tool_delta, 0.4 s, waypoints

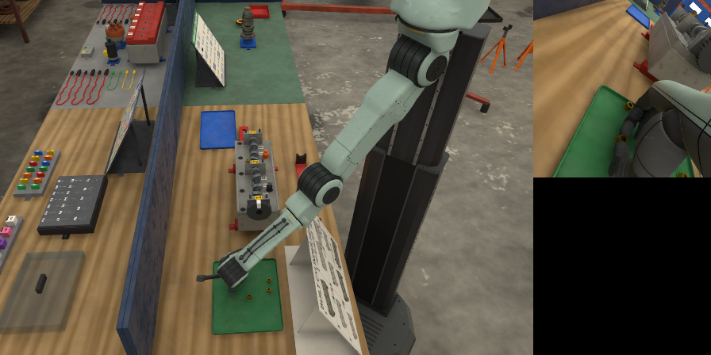R -89 1243 851, 0 100 0, 5 0 100, 2, tips 22 40 129, 24 70 131, 8 52 89, -14 48 80. Base. Camera 1247, 1 67 74, 100 -2 0

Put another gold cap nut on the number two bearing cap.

R500500488500500500498t501506496i501494496m500500496r500500496 B500500500
